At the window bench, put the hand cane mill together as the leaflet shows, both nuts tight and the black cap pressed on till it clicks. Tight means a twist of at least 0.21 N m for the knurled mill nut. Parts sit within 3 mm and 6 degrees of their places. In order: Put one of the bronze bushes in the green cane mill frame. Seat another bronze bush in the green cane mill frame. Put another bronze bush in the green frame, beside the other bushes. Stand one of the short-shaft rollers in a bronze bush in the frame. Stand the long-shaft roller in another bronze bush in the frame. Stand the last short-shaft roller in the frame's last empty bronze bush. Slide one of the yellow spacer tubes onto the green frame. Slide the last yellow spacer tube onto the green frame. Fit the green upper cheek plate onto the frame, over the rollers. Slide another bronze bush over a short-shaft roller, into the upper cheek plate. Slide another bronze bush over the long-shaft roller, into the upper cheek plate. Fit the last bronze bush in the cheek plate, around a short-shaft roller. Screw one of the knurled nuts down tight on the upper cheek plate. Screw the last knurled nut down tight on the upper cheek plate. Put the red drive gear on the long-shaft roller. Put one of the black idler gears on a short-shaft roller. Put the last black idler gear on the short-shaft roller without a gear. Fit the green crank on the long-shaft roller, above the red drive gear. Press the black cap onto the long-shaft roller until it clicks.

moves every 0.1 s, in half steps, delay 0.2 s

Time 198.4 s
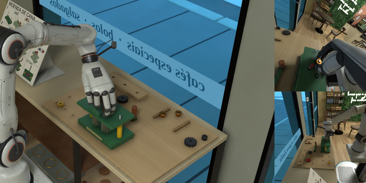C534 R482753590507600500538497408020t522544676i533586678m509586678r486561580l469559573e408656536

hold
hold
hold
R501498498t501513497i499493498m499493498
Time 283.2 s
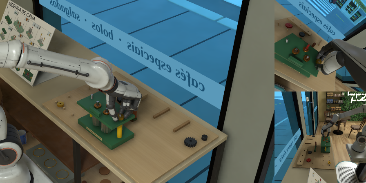C534 R496755582499600499570501571019t520545676i534584678m509586678r486559580l469559573e386656516

R496500499500536500500
R496500499498536499500
R496500501498536499500
R496500501498538499500
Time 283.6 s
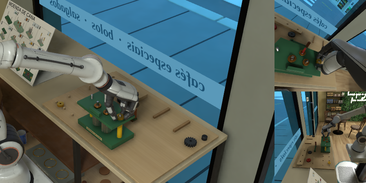C534 R496755582499600500589501545019t521545676i534585678m509586678r486560580l469559572e384656513

R496500501498538499500
R498500501498540501500i496483494m499484493
R498500501499546502500
R498500501500554500500
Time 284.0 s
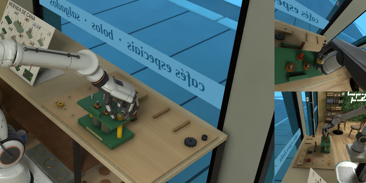C534 R496754582500600500598500519019t521545676i534585678m509586678r486560580l469559572e386656511

R498500499498568499500
R498500501498582501500
R498500501498592501500
R498500501498598501500
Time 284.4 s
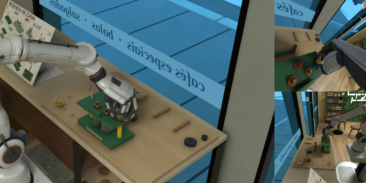C534 R496754582501600500598499478019t522545676i534585678m508585678r486560580l469559572e393655515

R499500502499586504500
R499500502499570504500
R498500501499542502500
R498500501499518502500
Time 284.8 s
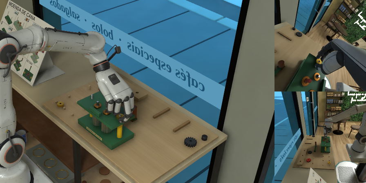C534 R496754582502600500563499422019t522545676i534585678m508585678r486560580l469559572e407655530

hold
R498500501499500502500
R498500501499500502500
R498500499499506502500
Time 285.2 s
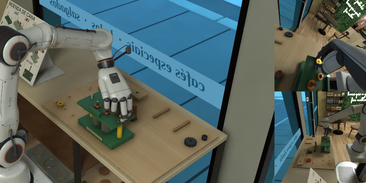C534 R496754582501600499547499411019t521545676i534585678m508586678r486560580l469559572e411656535

R498500499500512500500
R498500499500516500500
R498500499500518500500
R498500499499518502500
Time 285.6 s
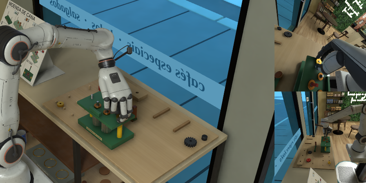C534 R496754582501600499543499410019t521545676i534585678m508586678r486560580l469559572e412657536

R498500499499516502500
R498500499500512500500
hold
hold
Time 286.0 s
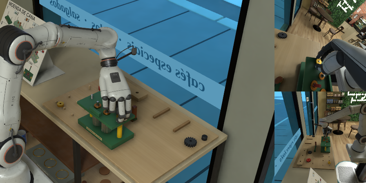C534 R496754582501600499532499405019t521545676i534585678m508586678r486560580l469559572e415658539

R498500499499508502500
R498500499499514502500
R500500500500516500500
R498500499500516500500
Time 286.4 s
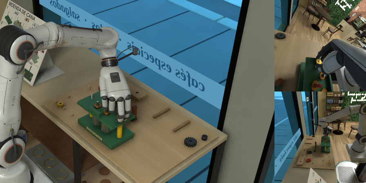C534 R496754582501600499528499404019t521545676i534585678m508585678r486560580l469559572e416658540

R498500499500518500500
R498500499500516500500
R498500499500510500500
hold
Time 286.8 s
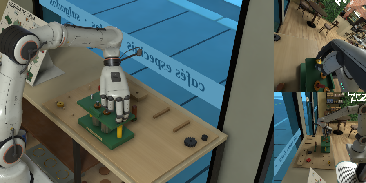C534 R496754582501600499516499401019t521545676i534585678m508586678r486560580l469559572e418659542

hold
R498500499499508502500
R500500500500516500500
R500500500500518500500
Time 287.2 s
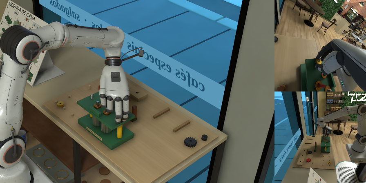C534 R496754582501600499513499401019t521545676i534585678m508586678r486560580l469559572e419659542

R498500499502516501500
R498500499502518501500
R498500499500516500500
R498500499499510502500
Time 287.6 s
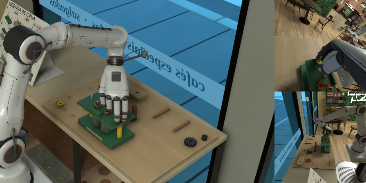C534 R496754582501600499503499400019t520545676i534585678m508586678r486560580l469559572e421660544

hold
hold
R498500499500508500500
R498500499500516500500
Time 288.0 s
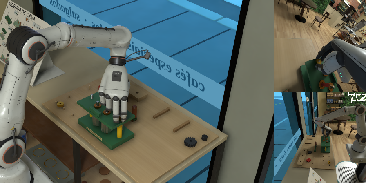C534 R496754582500600499494499400019t520545676i534585678m508586678r486560580l469559572e423661545

R498500499500518500500
R500500500500518500500
R500500500500518500500
R498498499502516501500
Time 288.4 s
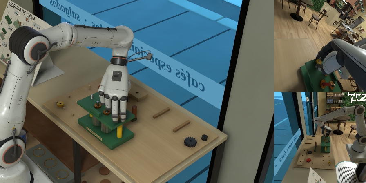C534 R496754582501600498486499401019t520545676i534585678m508586678r486560580l469559572e424662546

R498498499502510501500t509529490m500483492
hold
R498498499500502500500
hold
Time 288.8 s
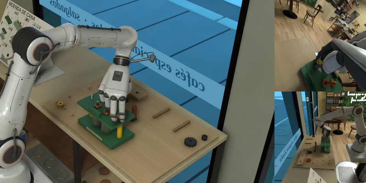C534 R496754582501600499477499403019t519545676i534584678m508586678r486560580l469559572e426663547

R500500500500502500500
R500498500500508500500
R500498500500514500500
R500500500500516500500
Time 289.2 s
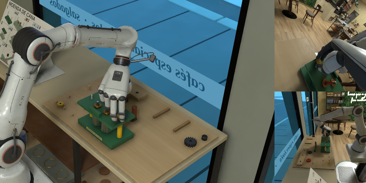C534 R496754582501600498476499403020t520545676i534585678m510586678r486560580l469559572e426663547

R500500500500516500500
R500498500502512501500
Rt510529490
hold
